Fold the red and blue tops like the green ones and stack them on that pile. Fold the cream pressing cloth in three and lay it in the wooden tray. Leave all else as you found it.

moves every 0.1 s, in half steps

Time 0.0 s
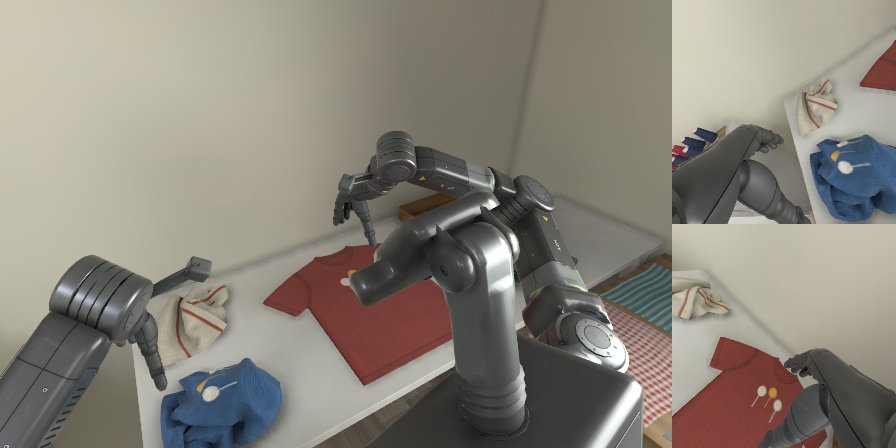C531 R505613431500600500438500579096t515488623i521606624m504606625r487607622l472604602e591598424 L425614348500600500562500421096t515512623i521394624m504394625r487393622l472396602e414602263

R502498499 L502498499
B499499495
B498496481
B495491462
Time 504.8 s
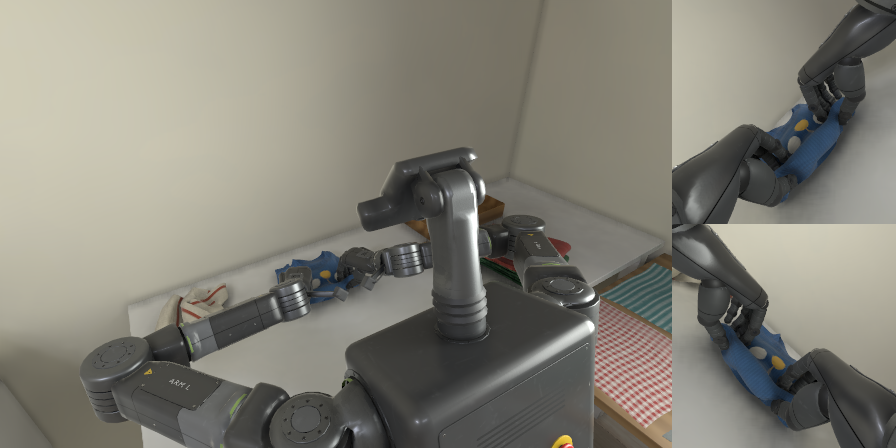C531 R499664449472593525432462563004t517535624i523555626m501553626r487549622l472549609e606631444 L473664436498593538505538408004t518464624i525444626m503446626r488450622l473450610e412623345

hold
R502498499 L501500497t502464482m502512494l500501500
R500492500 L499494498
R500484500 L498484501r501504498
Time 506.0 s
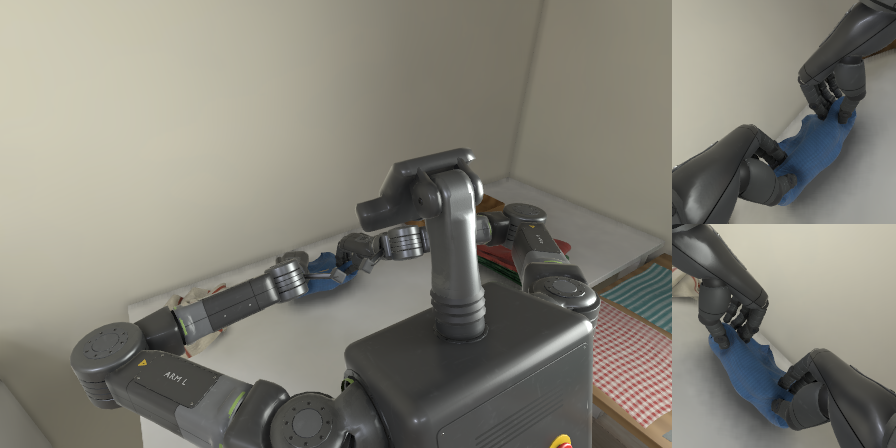C531 R498654450472593525432462563003t516536624i521555626m501552626r487549622l472549609e605625445 L472654437498593537505537407003t518463624i519443626m504447626r488452621l473451610e412616346

L500490500
hold
R502498499
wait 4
R499486503500502500500 L498486501
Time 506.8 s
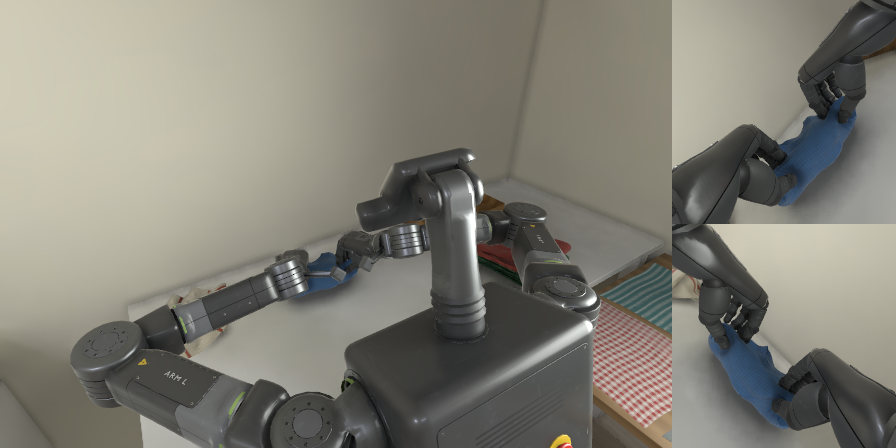C531 R498653450472593525432462563003t516536624i520555626m501552626r487549622l472549609e605624445 L472653437498593537505537407003t518463624i519443626m504447626r488452621l473451610e412615346

R497476506 L496474505
R494466510 L493464508502498499500
R493466508 L494464510
R494460510 L492462511
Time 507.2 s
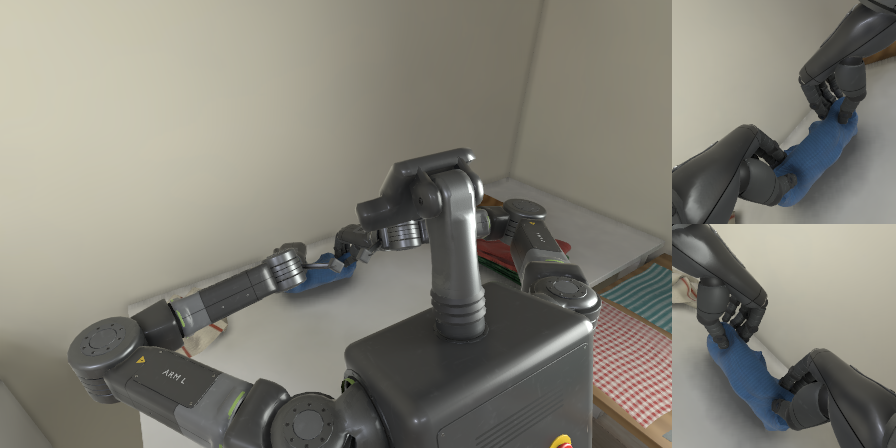C531 R497648452472593525432462563003t516536624i520555626m501552626r487549622l472549609e603622445 L471648438498593537505537407003t518463624i519443626m504447626r488452621l473451610e412613346

R495458512 L492458511
R493454513 L492454511
R493450513 L493448513e504470503
R492446514 L493446513e507466505
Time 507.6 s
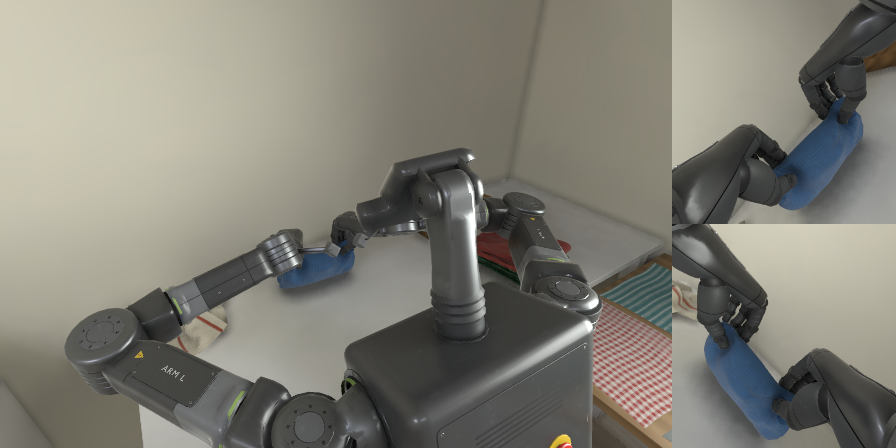C531 R495640454472593525432463563003t516536624i520555626m501552626r487549622l472549609e602618446 L469640441498593537505537407003t518463624i519443626m504447626r488452621l473451610e413609347

R492442515 L492440514e506468503
R491438516 L490438515e507472505
R492436518 L489436517e507470505
R492436518 L489436517
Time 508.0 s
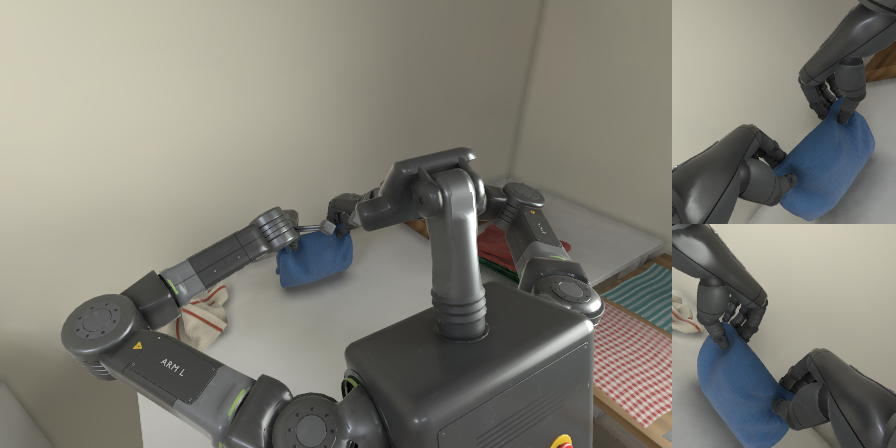C531 R494630457472593525432462563003t516536624i520555626m501552626r487549622l472549609e599612446 L468630444498593537505537407003t518463624i519443626m504447626r488452621l473451610e414602347

R491432516 L491434516
R492432514502500499500 L492432514
R494432510e480462497 L494432510
R498436505e486462496 L497436504
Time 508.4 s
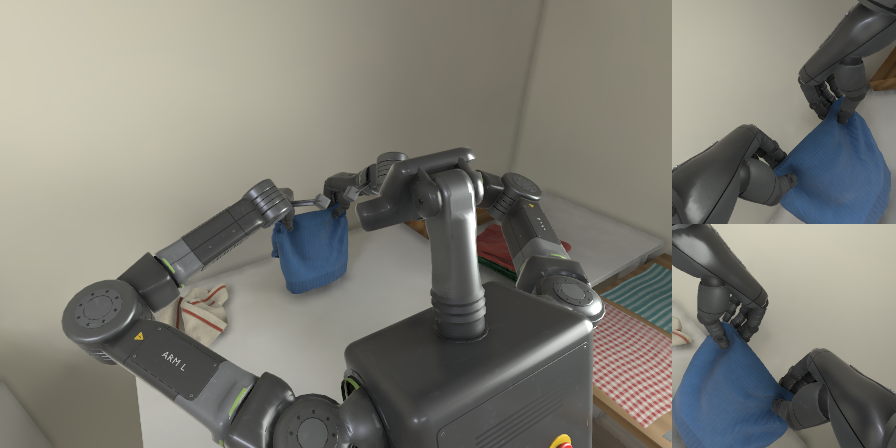C531 R492616461473593526432463563003t516536624i520555626m501552626r487549622l472549609e596605446 L466616448498593537506537407003t518463624i519443626m504447626r488452621l473451610e416597349

R500438500 L500438500
R503442496 L501440497e510472501
R503446496 L502444495e509472500
R503450494 L502448492e507476501
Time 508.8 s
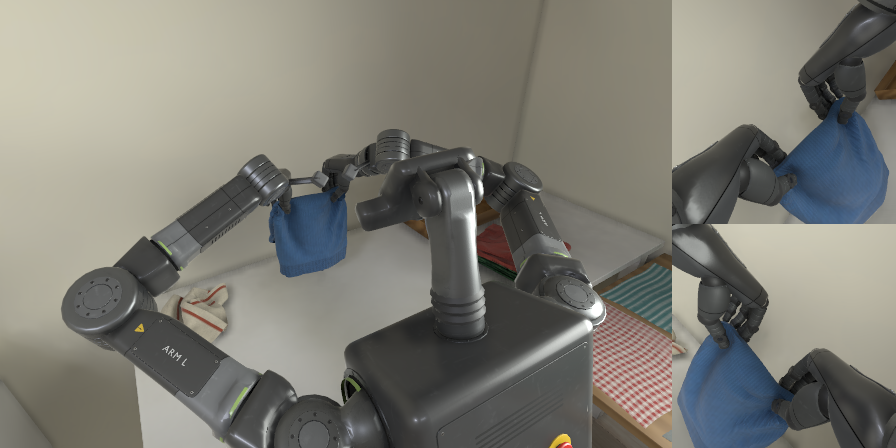C531 R492605461473593526432463563003t516536624i520555626m501552626r487549622l472549609e594599445 L466604448498593537505537407003t518463624i519443626m504447626r488452621l473451610e418591349

R503454494 L502454492e509482500
R503456494 L503456494e509478500
R505460493 L505460493
R507462492 L505462493
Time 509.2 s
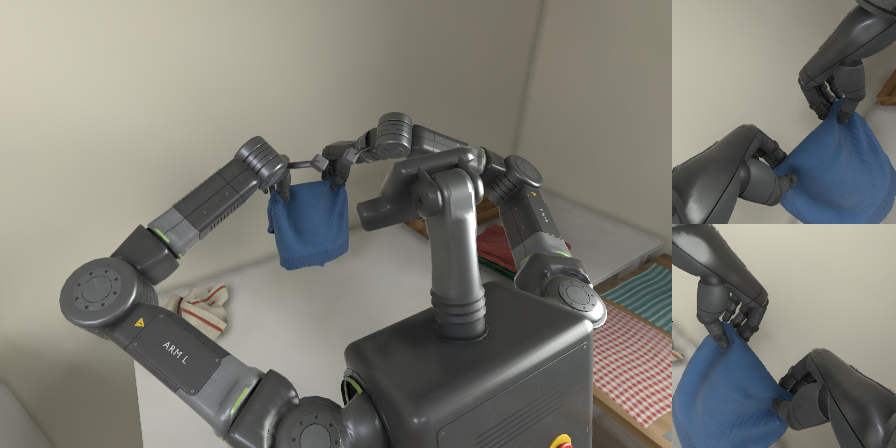C531 R492597460473593526432463563003t516536624i520555626m501552626r487549622l472549609e593594444 L466597447498593537505537407003t518463624i519443626m504447626r488452621l473451610e420587349

R504466491 L504466491
R503476494 L502476492
hold
hold
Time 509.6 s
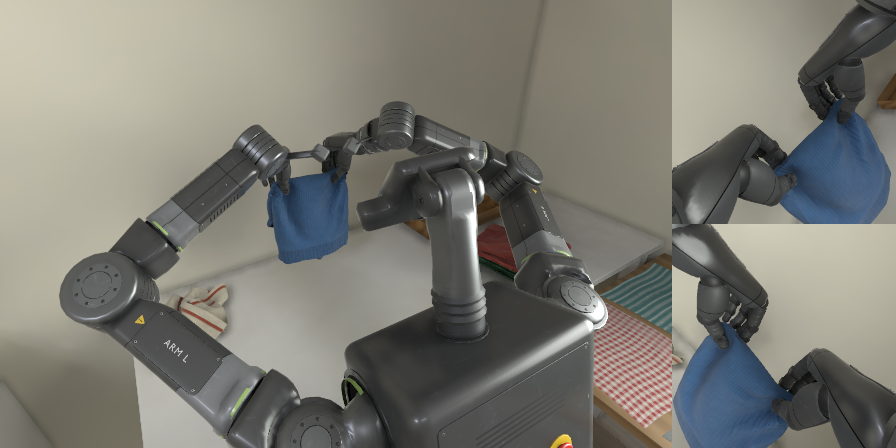C531 R493592459473593526432463563003t516536624i520555626m501552626r487549622l472549609e592592443 L467592446498593537505537407003t518463624i519443626m504447626r488452621l473451610e421585349

hold
hold
hold
hold
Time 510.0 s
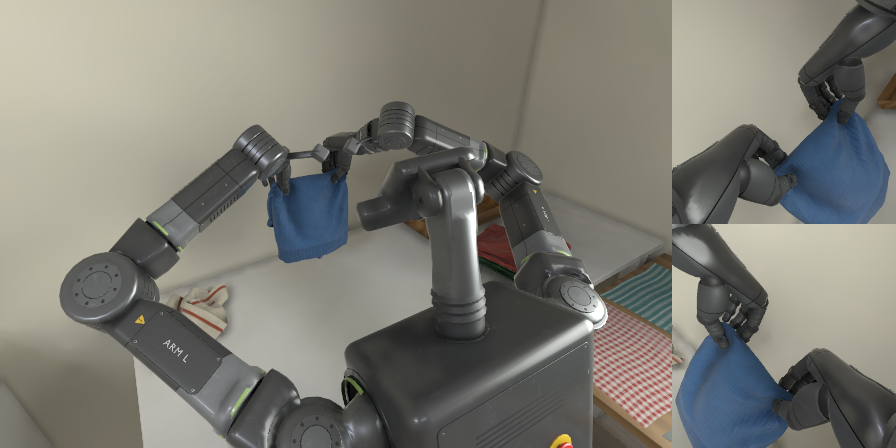C531 R493592459473593526432463563003t516536624i520555626m501552626r487549622l472549609e592592443 L467592446498593537505537407003t518463624i519443626m504447626r488452621l473451610e421585349

hold
hold
hold
hold
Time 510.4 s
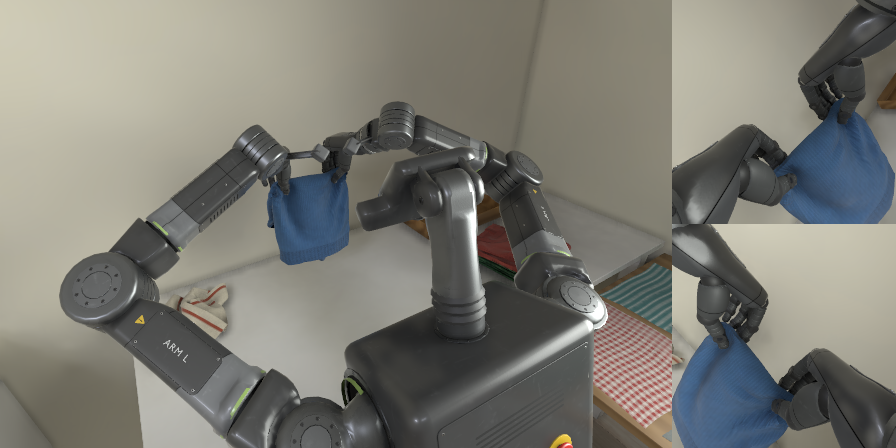C531 R493592459473593526432463563003t516536624i520555626m501552626r487549622l472549609e592592443 L467592446498593537505537407003t518463624i519443626m504447626r488452621l473451610e421585349

hold
hold
hold
hold
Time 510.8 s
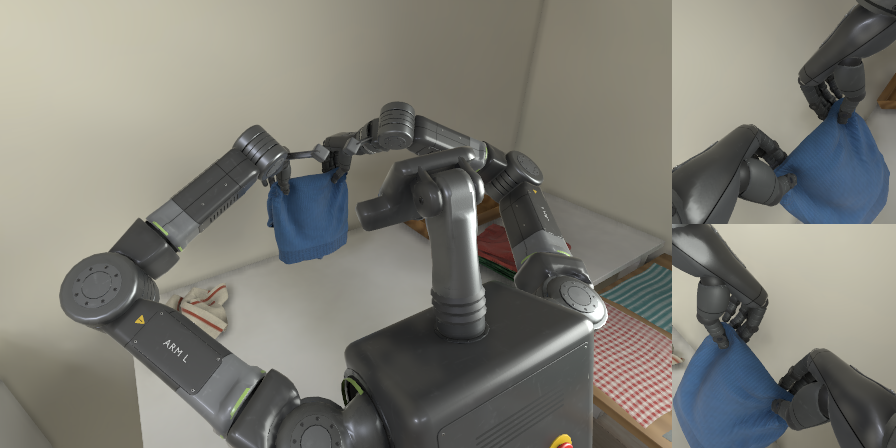C531 R493592459473593526432463563003t516536624i520555626m501552626r487549622l472549609e592592443 L467592446498593537505537407003t518463624i519443626m504447626r488452621l473451610e421585349

hold
hold
hold
hold
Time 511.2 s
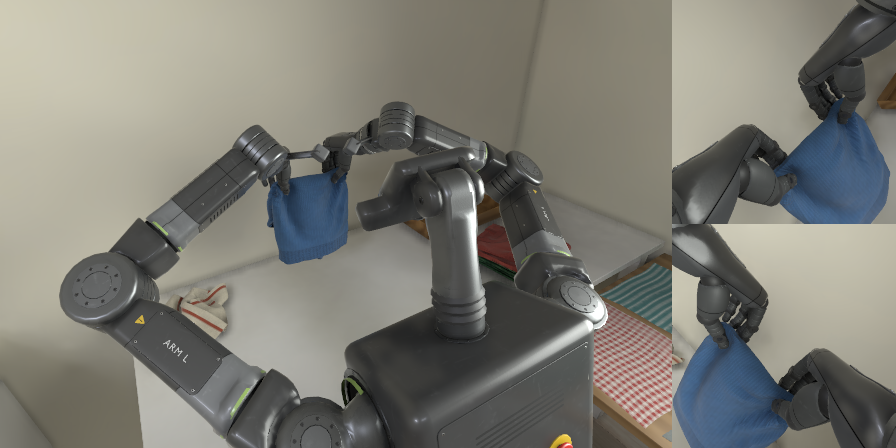C531 R493592459473593526432463563003t516536624i520555626m501552626r487549622l472549609e592592443 L467592446498593537505537407003t518463624i519443626m504447626r488452621l473451610e421585349

hold
hold
hold
hold
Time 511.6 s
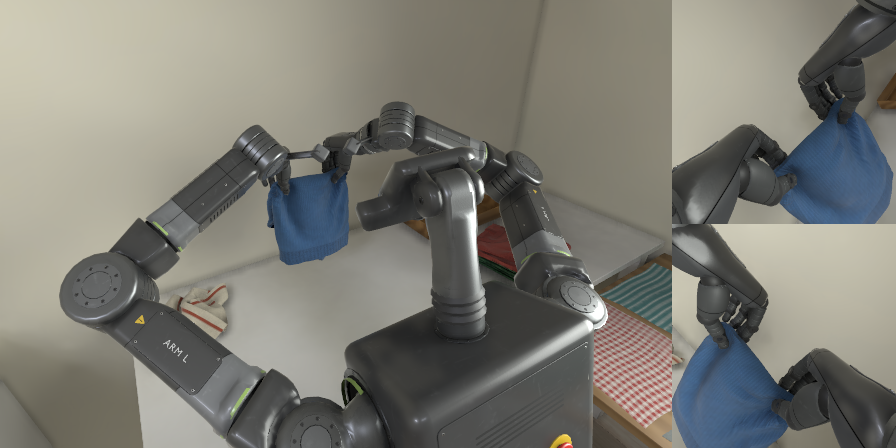C531 R493592459473593526432463563003t516536624i520555626m501552626r487549622l472549609e592592443 L467592446498593537505537407003t518463624i519443626m504447626r488452621l473451610e421585349

hold
hold
hold
hold
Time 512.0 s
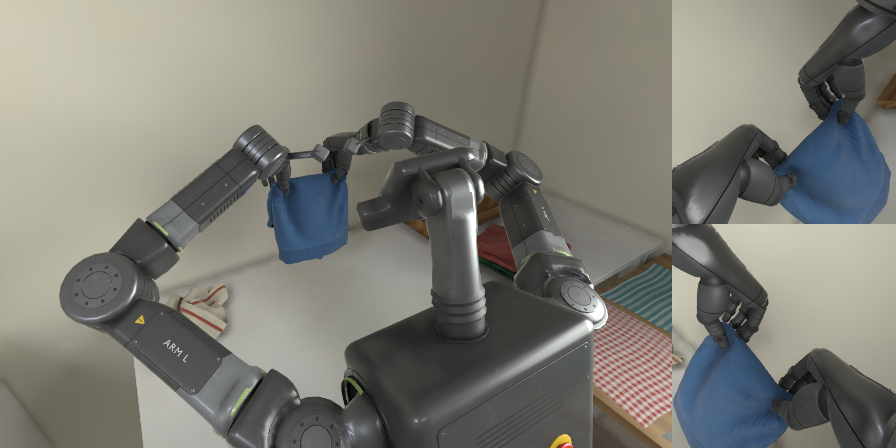C531 R493592459473593526432463563003t516536624i520555626m501552626r487549622l472549609e592592443 L467592446498593537505537407003t518463624i519443626m504447626r488452621l473451610e421585349

hold
hold
hold
hold
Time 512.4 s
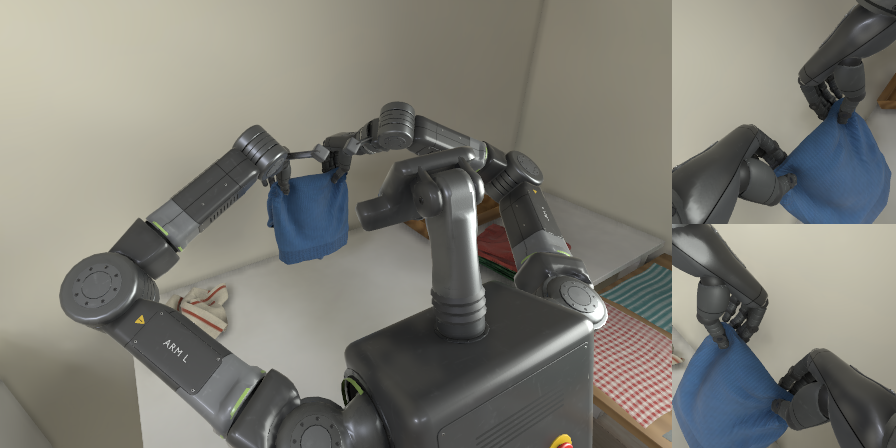C531 R493592459473593526432463563003t516536624i520555626m501552626r487549622l472549609e592592443 L467592446498593537505537407003t518463624i519443626m504447626r488452621l473451610e421585349

hold
hold
R503490496 L503490494502498499500
R505482493500498500500 L508482489502496499500
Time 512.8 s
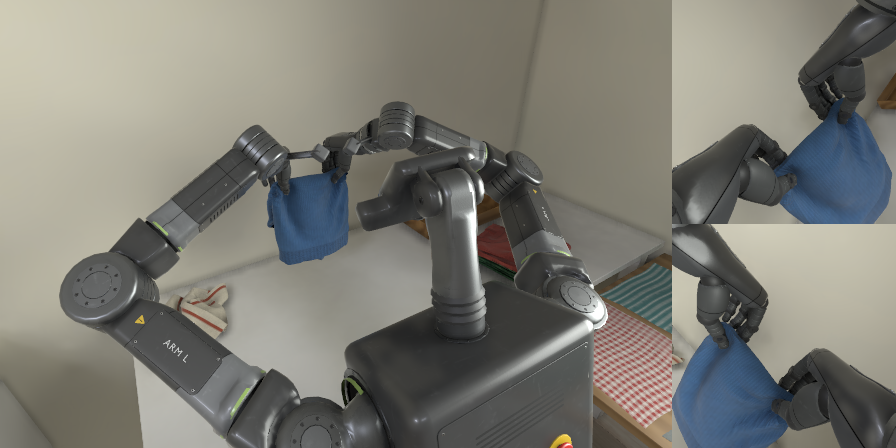C531 R493592459473593526432463563003t516536624i520555626m501552626r487549622l472549609e592592443 L467592446498593537506537407003t518463624i519443626m504447626r488452621l473451610e421585349

R506472490500494500500 L511472483500494500500
R509466488500492500500 L514466479500494500500
R509464488500492500500 L514464476500494500500
R509466488500492500500 L513466477500494500500
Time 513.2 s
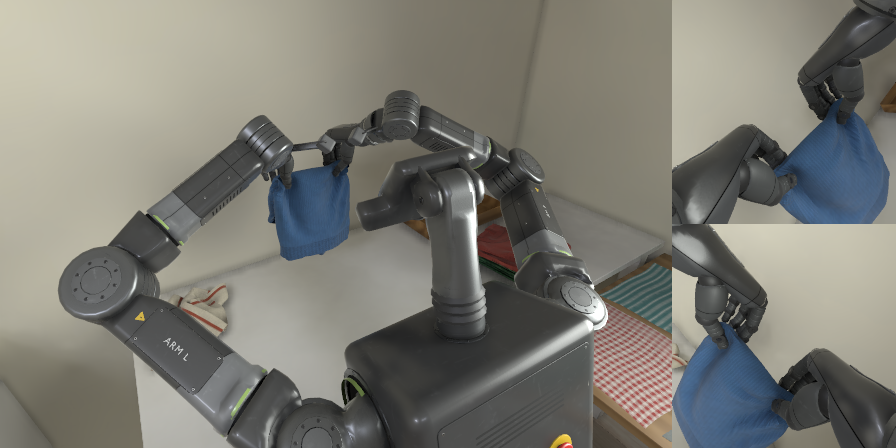C531 R494586457472593524429463560003t516536624i520555626m501552626r487549622l472549609e593590443 L469587442497593537509538408003t518463624i519443626m504447626r488452621l473451610e422581348

R506472490500494500500 L512470480500494500500
R507476492498494501500 L510476485
R504486495 L506486490
R503492496 L502492495
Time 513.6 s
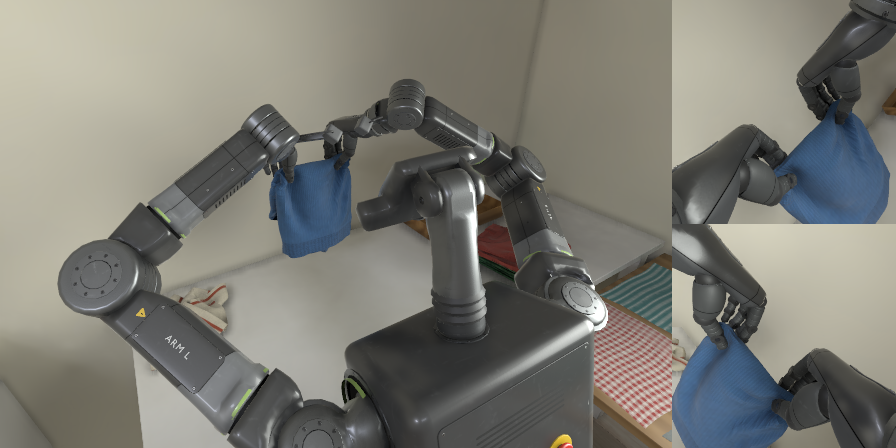C531 R495582456471593522427463557003t516536624i520555626m501552626r487548622l472549609e593589442 L471582439496593537512538408003t518463624i519443626m504447626r488452621l473451610e424579348

R501496497
hold
hold
hold
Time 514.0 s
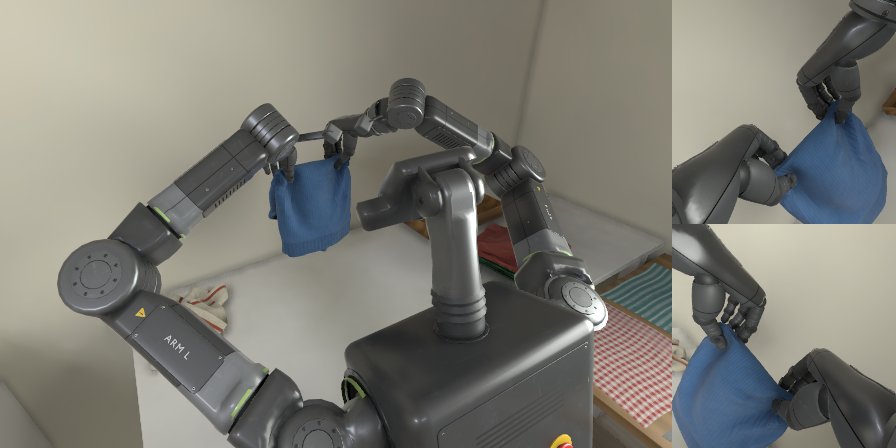C531 R495582456471593522427463557003t516536624i520555626m501552626r487548622l472549609e593589442 L470582439496593537512538408003t518463624i519443626m504447626r488452621l473451610e424579348

hold
B499500497
B498498487
B496496472
